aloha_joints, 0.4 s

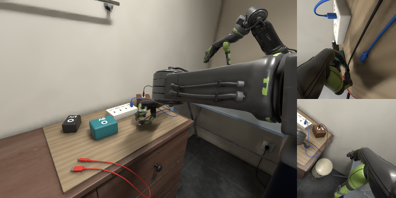R joints 70 67 -32 124 -105 104 -135, 413 -304 314, 0 0 -100, 100 0 0, 96, tips 15 -12 123, 21 106 124, 4 106 125, -13 107 122, -28 104 102. L joints 75 -8 -104 51 -139 110 -113, 532 86 38, -30 69 -66, -92 -39 0, 4, tips 18 -33 106, 20 -61 108, 6 -43 63, -10 -41 57, -22 -41 51. Torso joints 403. Base. Camera 125 431 378, 67 -64 -38, -67 -74 5
[1.305, -0.144, -1.819, 0.884, -2.422, 1.925, -1.978, 0.04, 0.018, -0.033, 0.106, 0.020, -0.061, 0.108, 0.006, -0.043, 0.063, -0.010, -0.041, 0.057, -0.022, -0.041, 0.051, 1.222, 1.163, -0.557, 2.170, -1.824, 1.807, -2.351, 1.00, 0.015, -0.012, 0.123, 0.021, 0.106, 0.124, 0.004, 0.106, 0.125, -0.013, 0.107, 0.122, -0.028, 0.104, 0.102, 0.403, 0.000, 0.000, 0.000]

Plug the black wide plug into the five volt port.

[1.318, -0.122, -1.805, 0.917, -2.418, 1.917, -1.965, 0.00, 0.019, -0.044, 0.100, 0.021, -0.049, 0.101, 0.006, -0.044, 0.063, -0.010, -0.042, 0.056, -0.021, -0.041, 0.051, 1.223, 1.163, -0.557, 2.171, -1.824, 1.808, -2.351, 1.00, 0.015, -0.012, 0.123, 0.021, 0.106, 0.124, 0.004, 0.106, 0.125, -0.013, 0.107, 0.122, -0.028, 0.104, 0.102, 0.403, 0.000, 0.000, 0.000]
